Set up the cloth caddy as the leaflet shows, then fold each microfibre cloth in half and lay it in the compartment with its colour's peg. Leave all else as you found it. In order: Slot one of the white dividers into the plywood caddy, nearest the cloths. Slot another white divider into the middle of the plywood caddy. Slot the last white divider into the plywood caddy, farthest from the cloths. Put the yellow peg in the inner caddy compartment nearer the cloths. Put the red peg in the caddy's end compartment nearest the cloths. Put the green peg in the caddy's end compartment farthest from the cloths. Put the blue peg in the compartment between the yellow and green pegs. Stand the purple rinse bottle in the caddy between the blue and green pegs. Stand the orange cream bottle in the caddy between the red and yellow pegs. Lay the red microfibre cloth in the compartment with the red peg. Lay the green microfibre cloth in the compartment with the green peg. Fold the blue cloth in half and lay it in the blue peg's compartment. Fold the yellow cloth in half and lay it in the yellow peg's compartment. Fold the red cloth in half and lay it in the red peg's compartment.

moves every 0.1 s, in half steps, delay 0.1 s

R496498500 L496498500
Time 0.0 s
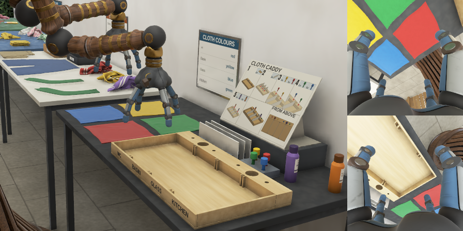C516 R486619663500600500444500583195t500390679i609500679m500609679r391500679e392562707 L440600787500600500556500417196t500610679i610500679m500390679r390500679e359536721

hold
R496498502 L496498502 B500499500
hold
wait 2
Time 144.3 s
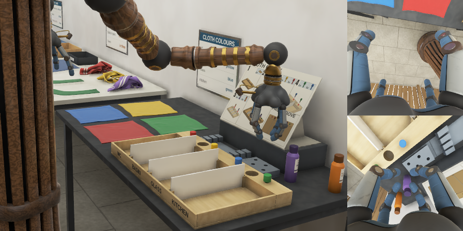C516 R590627643499600499579501562043t500469679i532500679m500531679r468500679e489564665 L368599747500600500599500486196t500610679i610500679m500390679r390500679e273547707

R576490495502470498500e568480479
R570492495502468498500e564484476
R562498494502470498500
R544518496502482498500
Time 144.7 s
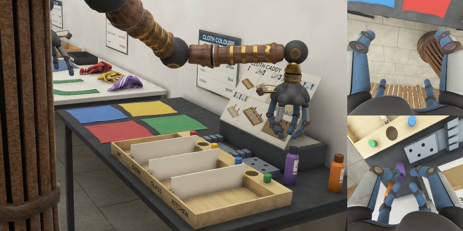C516 R606625643499600499562501579043t500469679i532500679m500531679r468500679e505561660 L368599747500600500599500486196t500610679i610500679m500390679r390500679e273546707

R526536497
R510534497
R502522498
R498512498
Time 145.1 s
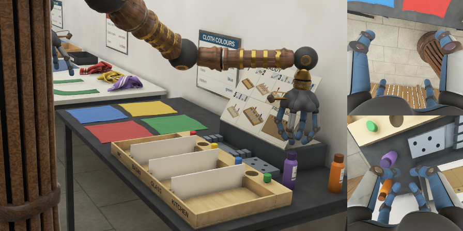C516 R613630642499600500555501584043t500469679i532500679m500531679r468500679e511562656 L368599747500600500599500486196t500610679i610500679m500390679r390500679e273547707

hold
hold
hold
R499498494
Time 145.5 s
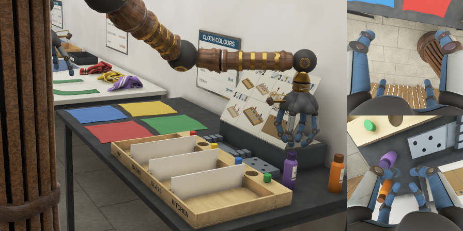C516 R613632642500600500555500583043t500469679i532500679m500531679r468500679e510562655 L368599747500600500599500486196t500610679i610500679m500390679r390500679e273546707

R499498490
R494498482
R491496475
R491494471e498502500
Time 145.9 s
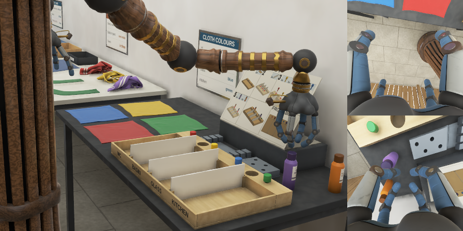C516 R612632640500600500555500583043t500469679i532500679m500531679r468500679e510563655 L368599747500600500599500486196t500610679i610500679m500390679r390500679e273546707

R489494469e498502500
R489494467e498506498
R489496465e498506496
R489498465
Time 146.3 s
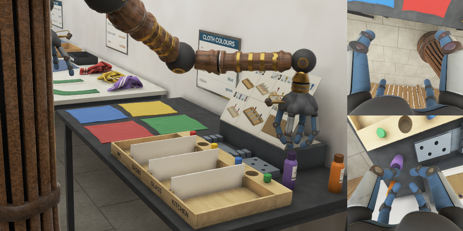C516 R610630633500600500555500583043t500469679i532500679m500531679r468500679e508564655 L368599747500600500599500486196t500610679i610500679m500390679r390500679e273547707

R491498467
R491504471500498500500
R492510477
R494510484
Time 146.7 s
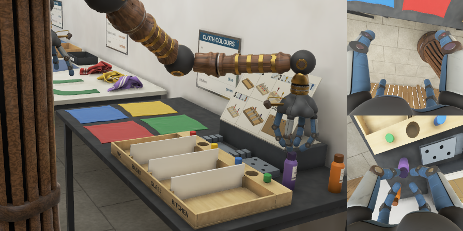C516 R607631627500600500554500584043t500469679i532500679m500531679r468500679e508567654 L368599747500600500599500486196t500610679i610500679m500390679r390500679e273546707

R499506490
hold
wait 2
R500500496
R498502496
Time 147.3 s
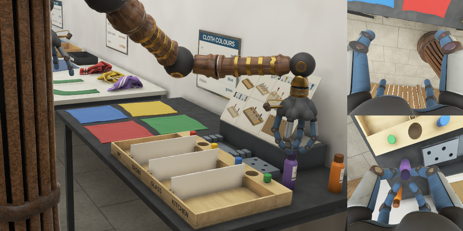C516 R607632625500600500554500584043t500469679i532500679m500531679r468500679e507568653 L368599747500600500599500486196t500610679i610500679m500390679r390500679e273546707

R498504496
R498506498
R500508498
R500510498
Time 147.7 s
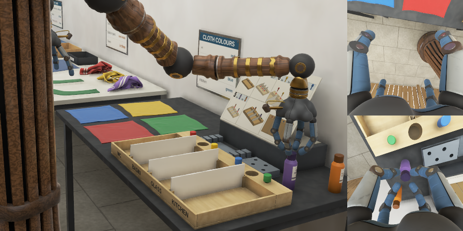C516 R607633625500600500554500584043t500469679i532500679m500531679r468500679e507568653 L368599747500600500599500486196t500610679i610500679m500390679r390500679e273546707

R500512496
R500512496
R500510498
R500510498
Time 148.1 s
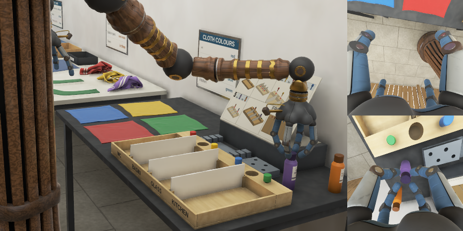C516 R607636625500600500554500584043t500469679i532500679m500531679r468500679e507570652 L368599747500600500599500486196t500610679i610500679m500390679r390500679e273546707

R500510498
R500510498
R500510498e502496502
hold
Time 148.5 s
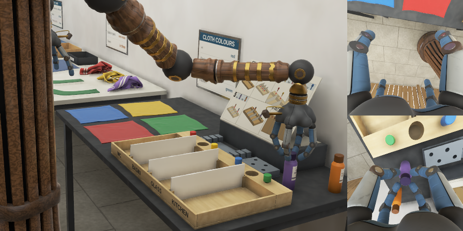C516 R607638625500600500554500584043t500469679i532500679m500531679r468500679e506571652 L368599747500600500599500486196t500610679i610500679m500390679r390500679e273546707

R500502498
hold
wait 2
Rt500506500i495500500m500495500r505500500
hold
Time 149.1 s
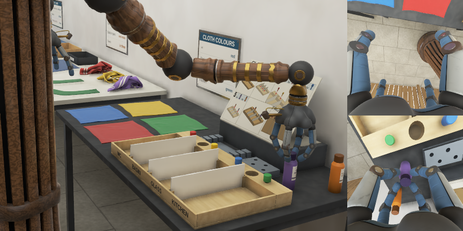C516 R607639625500600500554500584043t500469679i532500679m500531679r468500679e506570652 L368599747500600500599500486196t500610679i610500679m500390679r390500679e273546707

Rt500506500r505500500
Rt500506500i495500500m500495500r506500500
Rt500506500i495500500m500495500r505500500
Rt500506500i495500500m500495500r506500500
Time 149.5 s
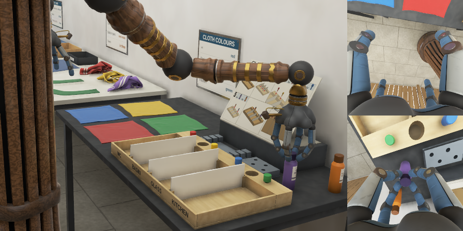C516 R607639625500600500554500584030t500477679i526500679m500526679r474500679e506570652 L368599747500600500599500486196t500610679i610500679m500390679r390500679e273546707

Rt500501499i495500499m500500499r501500499
Rt500503498i498500499m500497498r503500498
Rt500509495i490500495m500487494r512500494
Rt500515492i481500490m500478489r521500489
hold
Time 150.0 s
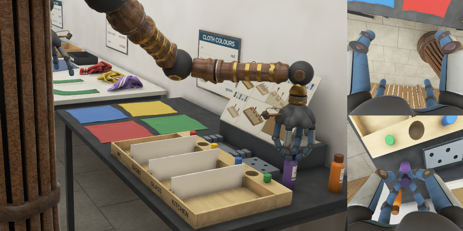C516 R607639625500600500554500584026t500479679i523500679m500525679r476500679e506570652 L368599747500600500599500486196t500610679i610500679m500390679r390500679e273546707

Rt500514493
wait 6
R500494498
R500486498
R500474498
R500462498
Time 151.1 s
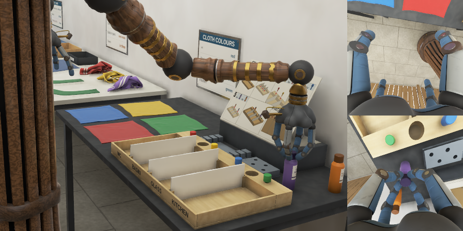C516 R607638625500600500554500584025t500480679i522500678m500524679r477500679e506570652 L368599747500600500599500486196t500610679i610500679m500390679r390500679e273546707

R500446498t500514492i481501489m499479489r520500489
R500436496t500516491i478501487m499476487r523500487
R500434496t500518490i476501485m500474485r525500485e510472515
R496436496500502500500i475500485m500472484r527500485e508470517
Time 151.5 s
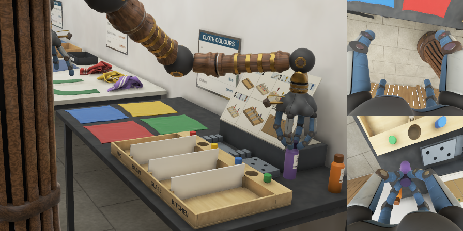C516 R607627625500600500554500584025t500480679i522500678m500524679r477500679e507567654 L368599747500600500599500486196t500610679i610500679m500390679r390500679e273546707

R488448499500510500500t500518490
R484464500500518502500
R484480498500524502500
R486490499500532500500
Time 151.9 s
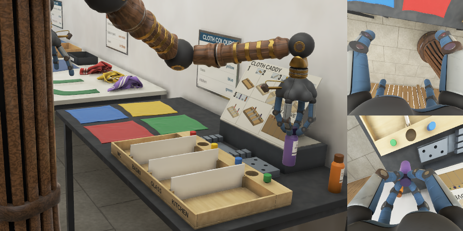C516 R605617625501600500559499581024t500480679i522500678m500524679r477500679e507562658 L368599747500600500599500486196t500610679i610500679m500390679r390500679e273546707

R488494499500536500500
R486494497500534502500e493484515
R484496498500534502500e491484515
R484496500500534500500e487490513
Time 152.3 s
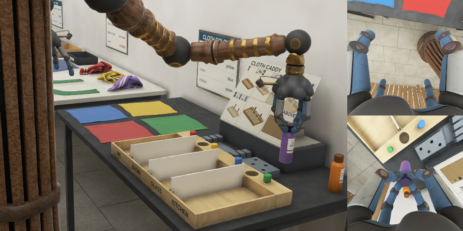C516 R602614625500600500577500564024t500480679i522500678m500524679r477500679e505559661 L368599747500600500599500486196t500610679i610500679m500390679r390500679e273547707

R484498498498534500500e487490513
R482498498498534500500
R482498500500534500500
R482498498500536502500
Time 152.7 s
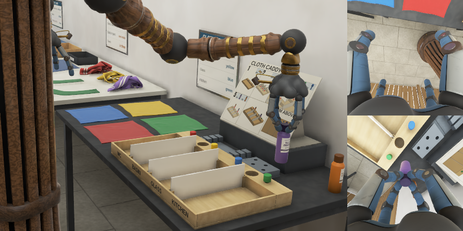C516 R598614626500600500591500541024t500480679i522500678m500524679r477500679e502557664 L368599747500600500599500486196t500610679i610500679m500390679r390500679e273547707

R482498498500536502500
R482498498500534500500
R482498498500534500500
R482498498500534500500e485486513
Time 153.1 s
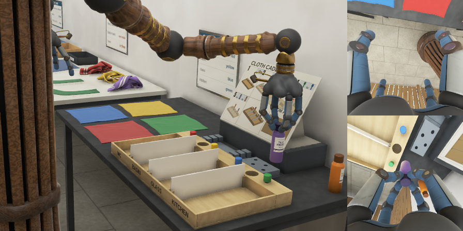C516 R593614626500600500599500511024t500480679i522500678m500524679r477500679e498556666 L368599747500600500599500486196t500610679i610500679m500390679r390500679e273547707

R482498500500534500500e485482515
R480498500500534500500
R482498498500534500500
R482498498500534500500
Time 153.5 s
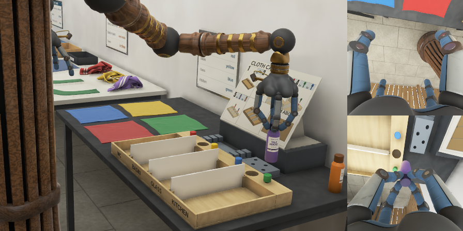C516 R589614626500600500599500484024t500480679i522500678m500524679r477500679e495553669 L368599747500600500599500486196t500610679i610500679m500390679r390500679e273547707

R482498498500536502500
R482498498500536502500
R482498498500534500500
R482498498500534500500e485486512
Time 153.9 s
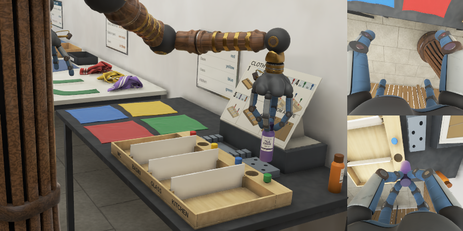C516 R585614627500600500591500458024t500480679i522500678m500524679r477500679e492551671 L368599747500600500599500486196t500610679i610500679m500390679r390500679e273547707

R482498498500534500500e487484511
R484498498500534500500e487484511
R484500498500534500500
R484500498500534500500
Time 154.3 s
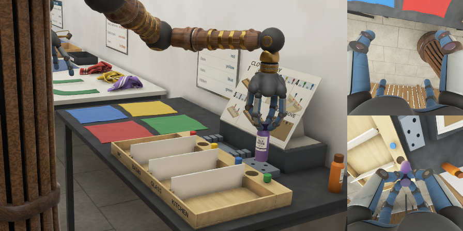C516 R580614627500600500576500435024t500480679i522500678m500524679r477500679e488548674 L368599747500600500599500486196t500610679i610500679m500390679r390500679e273547707

R488500497500536500500
R490502497500534500500
R486512499500526500500
R482524500500518500500
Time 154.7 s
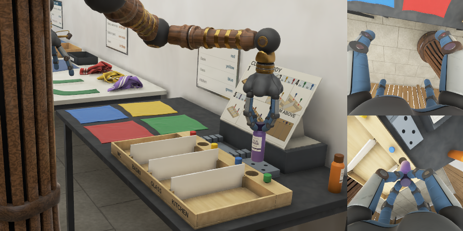C516 R578614627500600500558500419024t500480679i522500678m500524679r477500679e486546676 L368599747500600500599500486196t500610679i610500679m500390679r390500679e273547707

R488532497500510500500
R498534496
R502526498e502508496
R500516496e502500500
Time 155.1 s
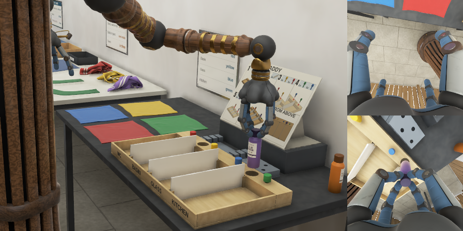C516 R575620627500600500548499412024t500480679i522500678m500524679r477500679e483548675 L368599747500600500599500486196t500610679i610500679m500390679r390500679e273547707

R500506496
hold
hold
hold
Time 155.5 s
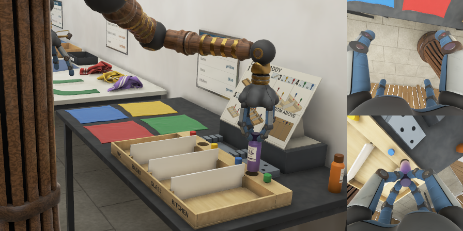C516 R575623627500600500548500412024t500480679i522500678m500524679r477500679e483549675 L368599747500600500599500486196t500610679i610500679m500390679r390500679e273547707

R502500498
R502504498
R500506498
R498506498502500502500
R498508500
